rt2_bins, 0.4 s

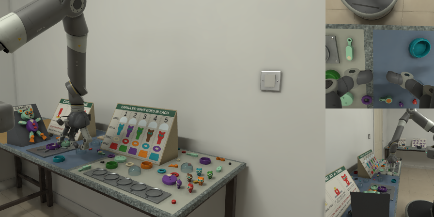R 487 159 76, 1 1 -100, -9 100 1, 24, tips 0 -25 158, 30 122 159, 0 23 160, -30 125 157. Base. Camera -84 -938 441, 71 69 -15, 70 -71 1

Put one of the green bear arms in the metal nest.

0 123 92 129 127 128 127 214 128 128 128 128 128 128 128 128 128 128 128 128 128 128 128
